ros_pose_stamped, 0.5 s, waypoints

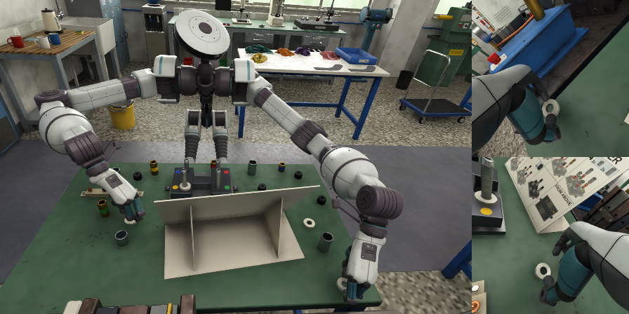R 812 -235 39, 0 0 -100, 64 77 0, 31, tips 23 22 135, 24 93 137, 9 54 93. L 1070 403 29, 0 0 -100, -94 34 0, 18, tips 25 -30 133, 25 -84 135, 9 -54 84. Base. Camera 1422 32 717, -81 9 -58, 7 100 6
right_pose: {position: {x: 0.8122, y: -0.2346, z: 0.0392}, orientation: {x: 0.342, y: 0.940, z: 0.001, w: 0.001}}
right_gripper: {position: 0.0312}
right_thumb: {thumb_x: 0.0232, thumb_y: 0.0223, thumb_z: 0.1354}
right_index: {index_x: 0.0240, index_y: 0.0935, index_z: 0.1367}
right_middle: {middle_x: 0.0088, middle_y: 0.0542, middle_z: 0.0930}
left_pose: {position: {x: 1.0697, y: 0.4026, z: 0.0287}, orientation: {x: 0.574, y: -0.819, z: 0.001, w: 0.001}}
left_gripper: {position: 0.0181}
left_thumb: {thumb_x: 0.0248, thumb_y: -0.0305, thumb_z: 0.1335}
left_index: {index_x: 0.0254, index_y: -0.0839, index_z: 0.1353}
left_middle: {middle_x: 0.0085, middle_y: -0.0540, middle_z: 0.0837}
base: {forward: 0.0000, left: 0.0000, turn_left: 0.000}

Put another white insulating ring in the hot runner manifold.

right_pose: {position: {x: 0.8118, y: -0.2345, z: 0.0397}, orientation: {x: 0.348, y: 0.938, z: -0.001, w: 0.000}}
right_gripper: {position: 0.0320}
right_thumb: {thumb_x: 0.0238, thumb_y: 0.0222, thumb_z: 0.1352}
right_index: {index_x: 0.0239, index_y: 0.0934, index_z: 0.1367}
right_middle: {middle_x: 0.0085, middle_y: 0.0542, middle_z: 0.0938}
left_pose: {position: {x: 0.9863, y: 0.4087, z: 0.0961}, orientation: {x: 0.572, y: -0.820, z: -0.002, w: -0.002}}
left_gripper: {position: 0.0149}
left_thumb: {thumb_x: 0.0246, thumb_y: -0.0324, thumb_z: 0.1321}
left_index: {index_x: 0.0261, index_y: -0.0812, index_z: 0.1340}
left_middle: {middle_x: 0.0085, middle_y: -0.0544, middle_z: 0.0815}
base: {forward: 0.0000, left: -0.0002, turn_left: 0.000}
